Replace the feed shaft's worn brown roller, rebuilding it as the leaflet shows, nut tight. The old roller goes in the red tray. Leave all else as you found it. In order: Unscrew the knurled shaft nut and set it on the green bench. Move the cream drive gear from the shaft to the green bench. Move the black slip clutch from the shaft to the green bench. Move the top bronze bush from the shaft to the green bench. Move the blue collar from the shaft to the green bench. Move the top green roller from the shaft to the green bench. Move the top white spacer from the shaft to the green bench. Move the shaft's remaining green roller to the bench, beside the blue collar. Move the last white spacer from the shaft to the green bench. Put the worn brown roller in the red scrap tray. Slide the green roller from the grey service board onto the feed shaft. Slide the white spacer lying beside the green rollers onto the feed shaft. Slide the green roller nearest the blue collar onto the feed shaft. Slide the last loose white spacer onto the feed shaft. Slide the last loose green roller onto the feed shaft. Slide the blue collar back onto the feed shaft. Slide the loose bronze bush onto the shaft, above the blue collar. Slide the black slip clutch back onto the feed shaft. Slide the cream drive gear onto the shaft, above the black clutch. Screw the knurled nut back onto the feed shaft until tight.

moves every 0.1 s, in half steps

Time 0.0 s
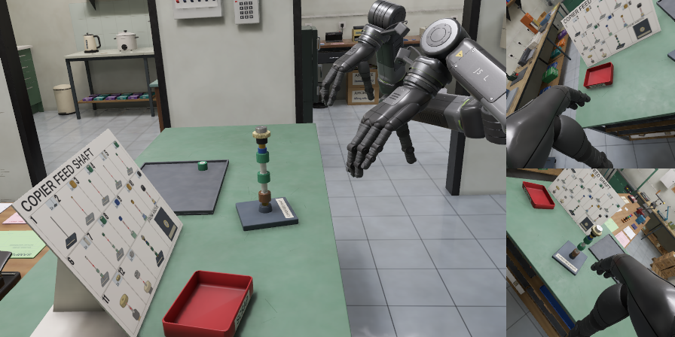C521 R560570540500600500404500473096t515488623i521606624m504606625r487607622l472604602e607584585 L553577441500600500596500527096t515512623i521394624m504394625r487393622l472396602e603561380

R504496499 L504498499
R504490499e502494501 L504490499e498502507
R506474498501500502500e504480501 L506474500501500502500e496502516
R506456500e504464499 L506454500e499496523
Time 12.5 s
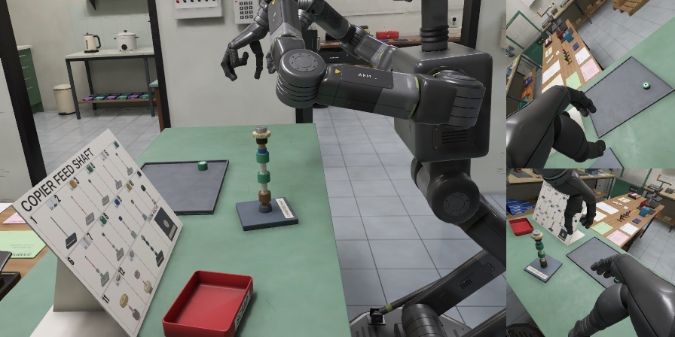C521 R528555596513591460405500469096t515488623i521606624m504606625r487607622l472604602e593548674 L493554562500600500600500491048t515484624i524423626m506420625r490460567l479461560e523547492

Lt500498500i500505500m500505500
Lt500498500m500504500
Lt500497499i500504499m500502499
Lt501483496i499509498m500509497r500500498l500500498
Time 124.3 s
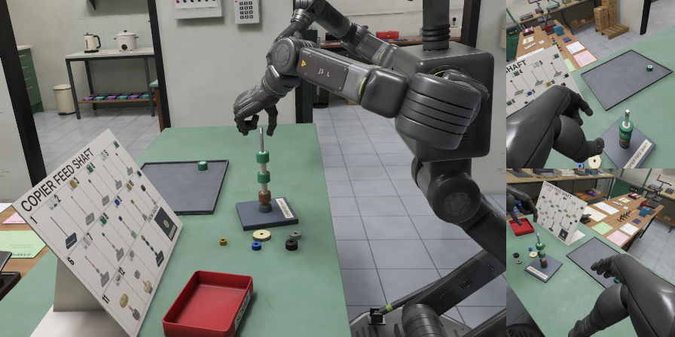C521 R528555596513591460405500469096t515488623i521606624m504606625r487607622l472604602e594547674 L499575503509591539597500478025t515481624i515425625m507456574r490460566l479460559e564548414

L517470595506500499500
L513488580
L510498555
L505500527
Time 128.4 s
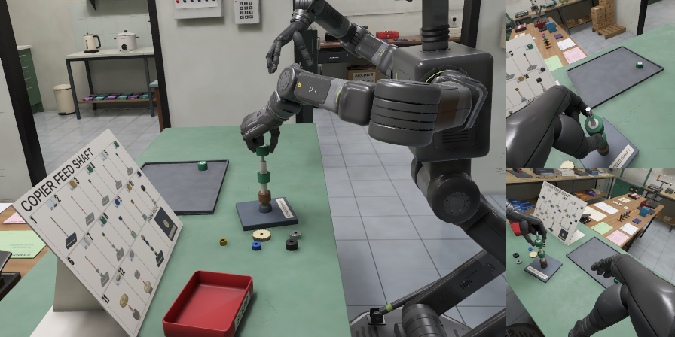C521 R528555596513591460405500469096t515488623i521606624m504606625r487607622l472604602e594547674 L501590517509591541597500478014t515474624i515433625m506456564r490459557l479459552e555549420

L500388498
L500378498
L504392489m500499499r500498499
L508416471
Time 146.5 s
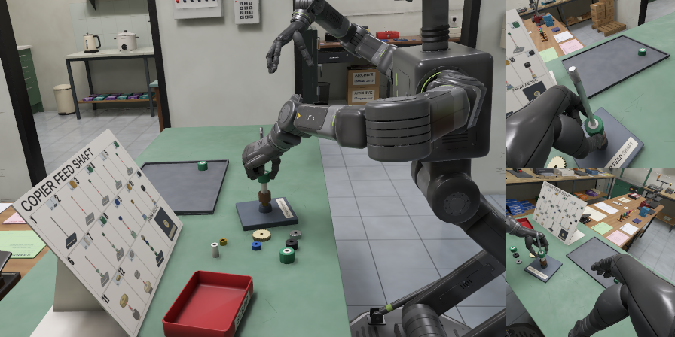C521 R528555596513591460405500469096t515488623i521606624m504606625r487607622l472604602e594547674 L501610517509591541597500477014t515474624i515433625m506456571r490460563l479461556e553556420

Lt501487497m500500497r500500497l500500498
Lm500500497r500500497l500500498
hold
L502496498m500500497r500499497l500499498
L502488498
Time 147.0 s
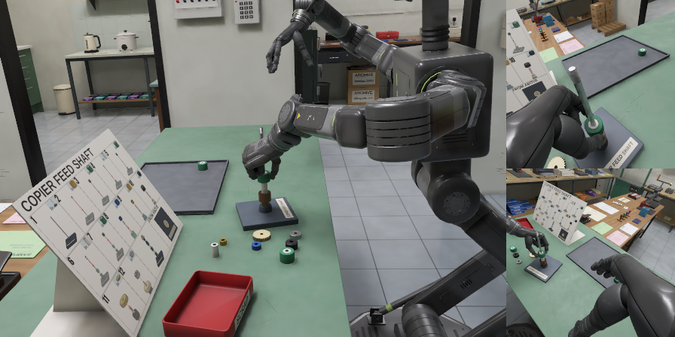C521 R528555596513591460405500469096t515488623i521606624m504606625r487607622l472604602e594547674 L501610517509591541597500477014t515474624i515433625m506456567r490460559l479460553e553556420

L502472498m500500497r500499498l500499498
L502446498
L502422498i502514496m500499498r499499498l500499499
L502406498
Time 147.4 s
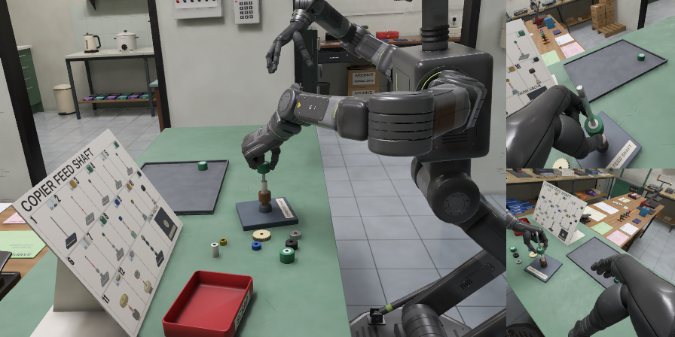C521 R528555596513591460405500469096t515488623i521606624m504606625r487607622l472604602e594547674 L501604517509591541597500478014t515474624i515433625m506456564r490458557l478459551e554553420

L500400498e507458503
L502398498e507456505
L502396500e505458507
L502398498e505462507
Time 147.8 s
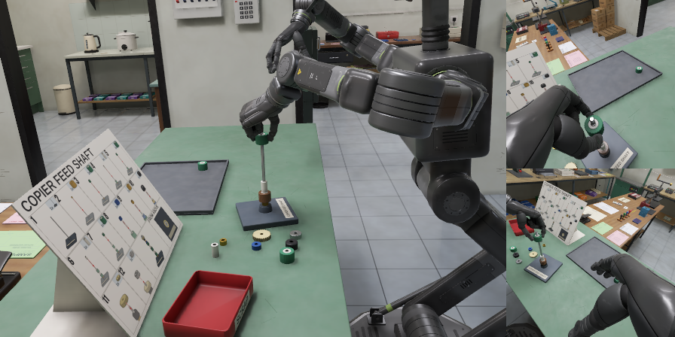C521 R528555596513591460405500469096t515488623i521606624m504606625r487607622l472604602e594548674 L501585517509591541597500478015t515474624i515433625m506455563r490458556l478458551e555545420

L501398496
L498418479
L494438458
L486474426
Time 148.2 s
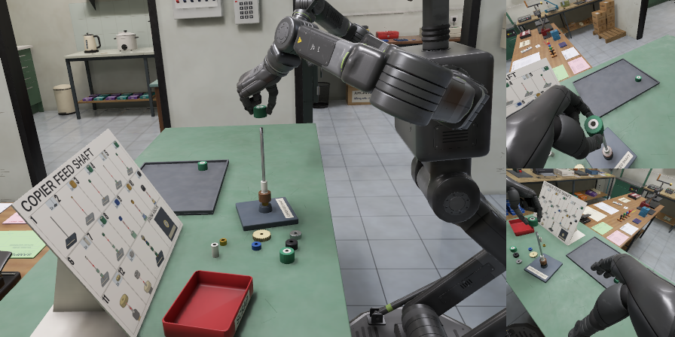C521 R528555596513591460405500469096t515488623i521606624m504606625r487607622l472604602e594547674 L501568515509591541597500478015t515474624i515433625m506455563r490458556l478458551e557540420

L482506403
L480540392
L482562401
L484582413
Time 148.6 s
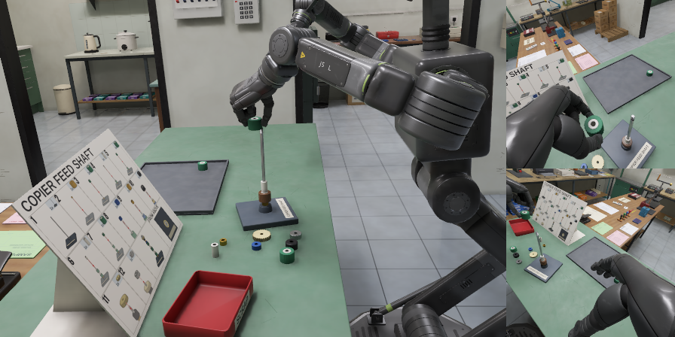C521 R528555596513591460405500469096t515488623i521606624m504606625r487607622l472604602e594547674 L497570497509591541597500477015t515474624i515433625m506455563r490458556l478458551e567549412

L486592424t500487497r500499500
L487598430
L486598432
L487598430
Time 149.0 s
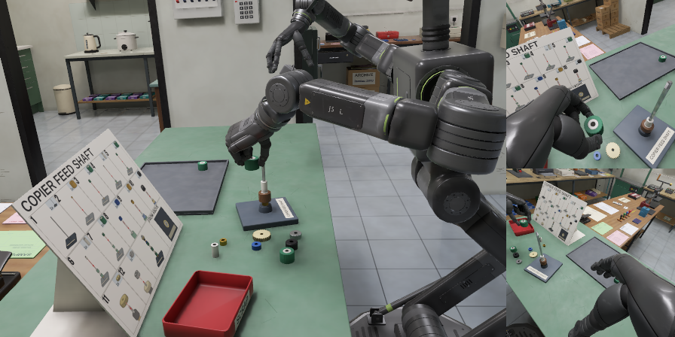C521 R528555596513591460405500469096t515488623i521606624m504606625r487607622l472604602e594547674 L494590481509591541597500477015t514474624i515433625m506455563r490457556l478458551e575557408

L486598432
L488602435
L489604441
L492610456e503510496
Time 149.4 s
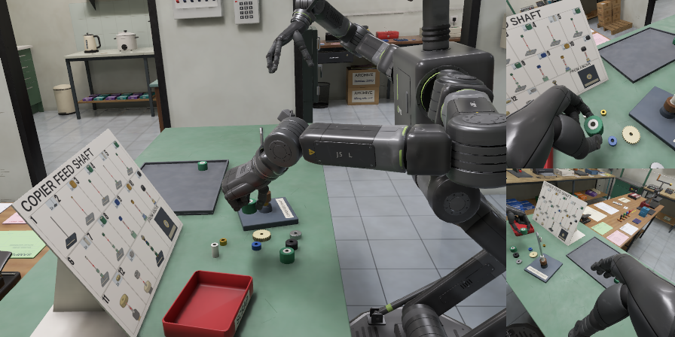C521 R528555596513591460405500469096t515488623i521606624m504606625r487607622l472604602e594547674 L491610468510591541597500477015t514474624i515433625m506455563r490457556l478458551e579561406

L495612471
L497600485
L499586494
L500556500
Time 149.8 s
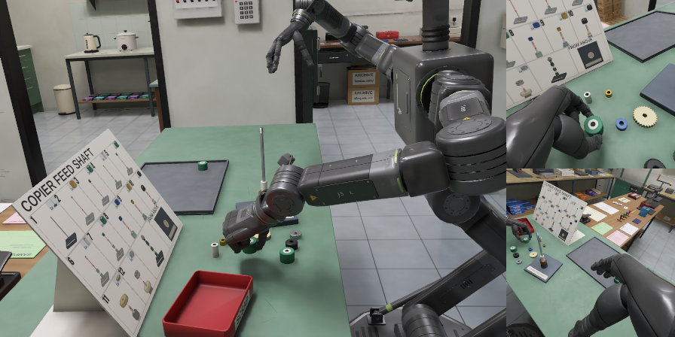C521 R528555596513591460405500469096t515488623i521606624m504606625r487607622l472604602e594547674 L491628464510591541597500477015t514474624i515433625m506455563r490457556l478458551e577564407

L502534502t501490498i502510498
L502514502t500497499i500504499
Lt500501500i500499500
Lt500501500i500499500
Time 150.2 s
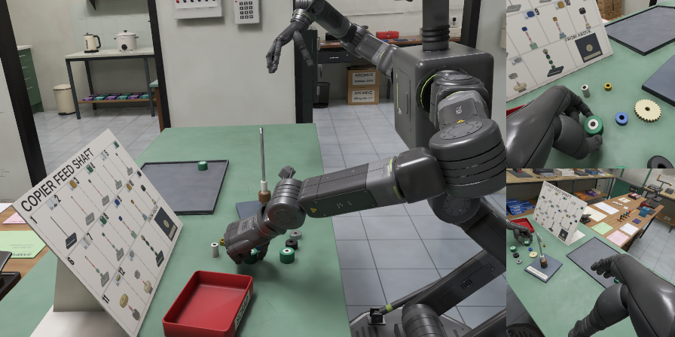C521 R528555596513591460405500469096t515488623i521606624m504606625r487607622l472604602e594547674 L491635464509591541597500477017t514476624i515432625m506455563r490457556l478458551e576565407

Lt500502500i500498500
Lt500502500i500498500
L500498500t500505500i500495500m500500502r500501501l500501501
Lt501505500i500495500m500501506r500502504
Li500496500r500501503l501502505
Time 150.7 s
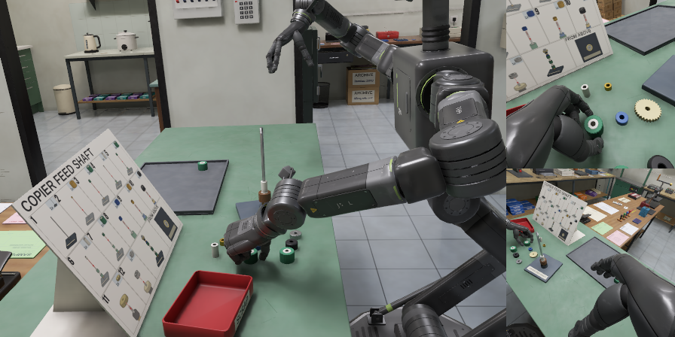C521 R528555596513591460405500469096t515488623i521606624m504606625r487607622l472604602e594547674 L491635464509591541597500477024t514481624i515426625m506456567r490459559l478459552e576565407

Lm500500506r500501507l501501504
Lm500500506r500501505
Lr500501505l500500502
Lr500500502
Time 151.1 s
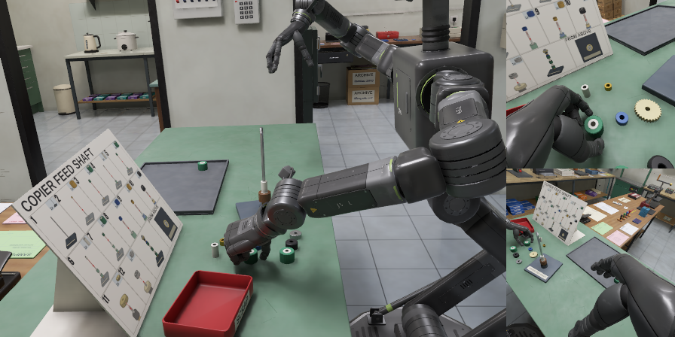C521 R528555596513591460405500469096t515488623i521606624m504606625r487607622l472604602e594547674 L491635464509591541597500477026t514482624i515425625m506456574r490460565l478460557e576565407

Lm500500501r500500502l500500502
hold
Ll500500502
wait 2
L500484500
L502468502t500498500i500502500l501501501
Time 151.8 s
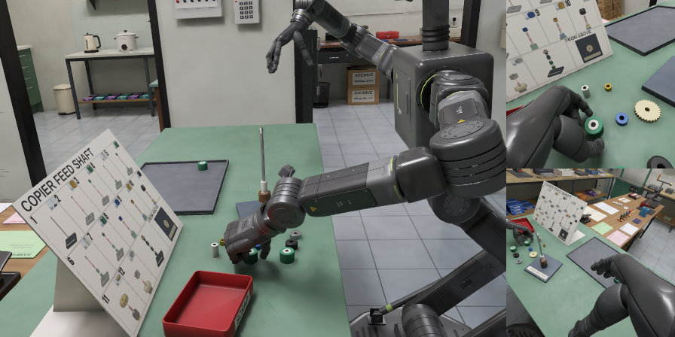C521 R528555596513591460405500469096t515488623i521606624m504606625r487607622l472604602e594547674 L491633464509591541597500478026t514482624i515425625m506457574r490460566l478460559e576564407

L503444507t500496500i500505500
L505434517
L508440544t500496500i500504500
L514460574i500504500
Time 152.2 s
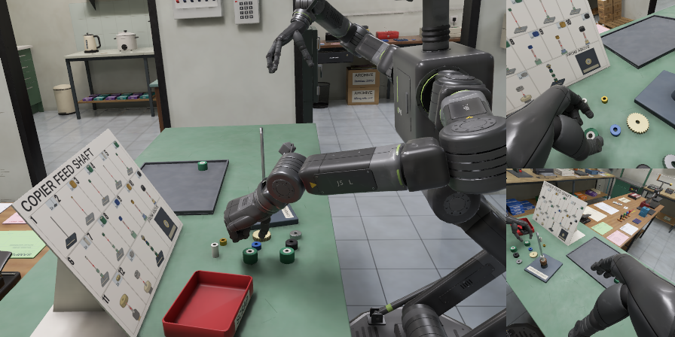C521 R528555596513591460405500469096t515488623i521606624m504606625r487607622l472604602e594547674 L492623469509591541597500478019t515478624i515430625m506457574r490460566l479461560e578563406

L518474597t500497500e470488510
L519480603t500497500e461484515
L520482608i501503500r500500499l500500499
L521484606t500500501i500501500r500500499
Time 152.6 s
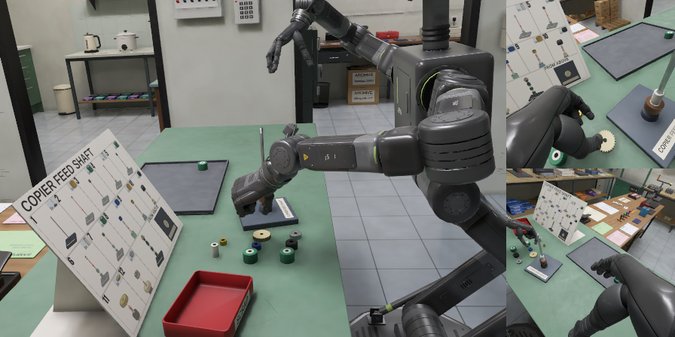C521 R528555596513591460405500469096t515488623i521606624m504606625r487607622l472604602e594547674 L495619489509591541597500477015t515475624i516433625m506457574r490460566l479461559e571560409

L521486604t500498500i500503500
L519486595t501492498i501508498m500500498r500500498l500499499
L516488576t500499500i499499500m500500501r500500501l500500501
L511490551i499497500m500500501r500500501e468492518
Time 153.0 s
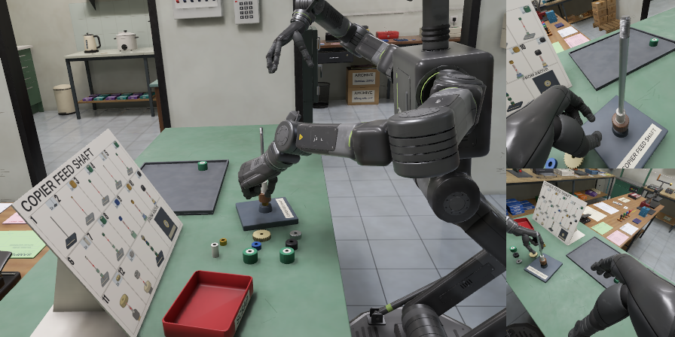C521 R528555596513591460405500469096t515488623i521606624m504606625r487607622l472604602e594547674 L498617506509591541597500477010t515471624i515436625m506457574r490460565l479461559e561560414

L505494525i499495501
hold
hold
hold
L504498511
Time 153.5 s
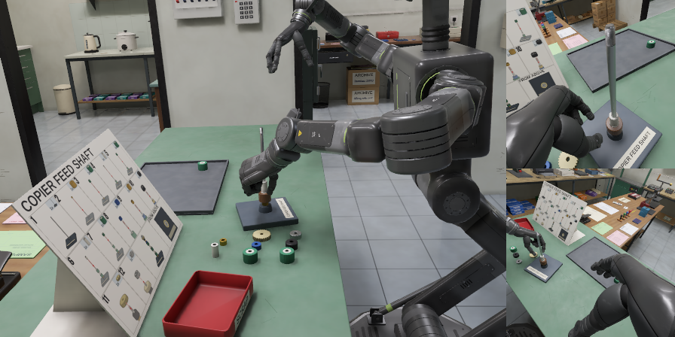C521 R528555596513591460405500469096t515488623i521606624m504606625r487607622l472604602e594547674 L499617508509591541597500478014t515474624i515433625m506456574r490460566l478461560e558559416

L508500524
L511500539
L512500543
L510498534
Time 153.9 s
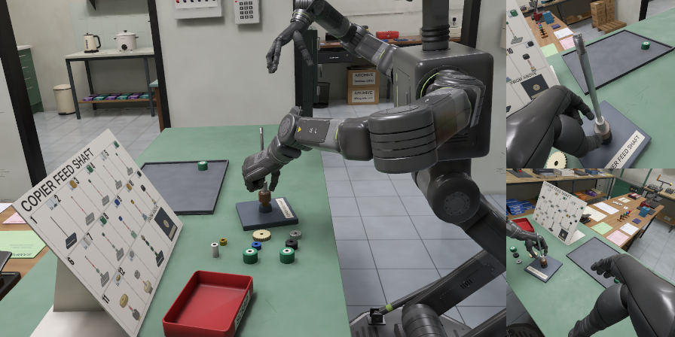C521 R528555596513591460405500469096t515488623i521606624m504606625r487607622l472604602e594547674 L501617515509591541597500477014t515474624i515433625m506456574r490460566l478461560e554559419

L506498522
hold
L502500502
hold
Lt500496500i500503500
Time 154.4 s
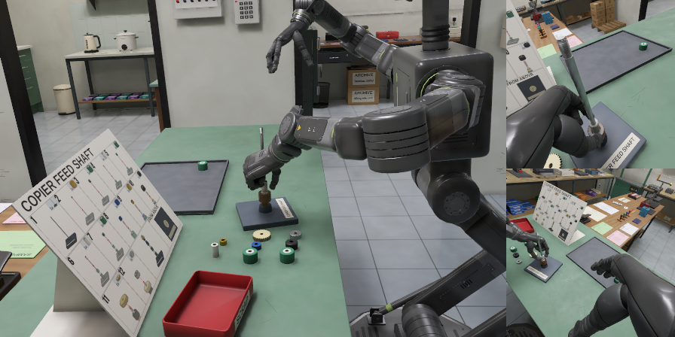C521 R528555596513591460405500469096t515488623i521606624m504606625r487607622l472604602e594547674 L501617517509591541597500477014t515474624i515433625m506456574r490460566l478461560e552560420

Lt500494500i500508500
Lt500494500i500505500
Lt500495500i500505500
Lt500495500i500504500
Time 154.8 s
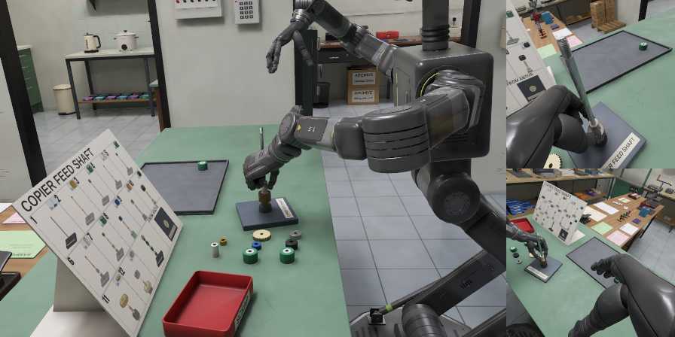C521 R528555596513591460405500469096t515488623i521606624m504606625r487607622l472604602e594547674 L501617517509591541597500477004t515467625i515439626m506457574r490460566l478461560e552560420

Lt500498499i500503499
Lt501493497i502508497m500500498r500499498l501499498
Lt501488495i502512495m500500497r500500497
Lt501486495i502513495m500500497r500500497l501500497
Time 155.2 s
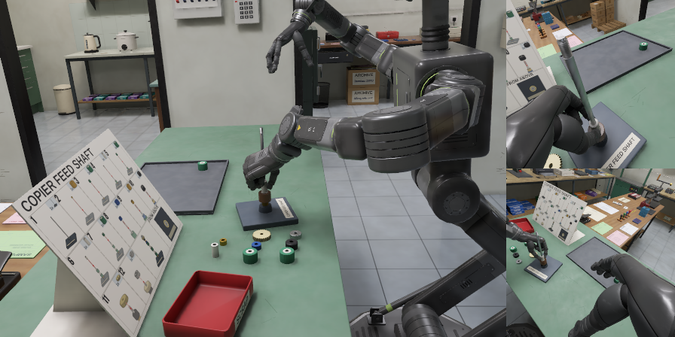C521 R528555596513591460405500469096t515488623i521606624m504606625r487607622l472604602e594547674 L501617517509591541597500477002t515466624i516441625m507456572r490460564l479460558e552560420

Lt501487496m500500497r500500497l500500497
Lm500500497r500500497
Lm500500497r500500497l501500498
Lm500500497r500500497l501499498
hold
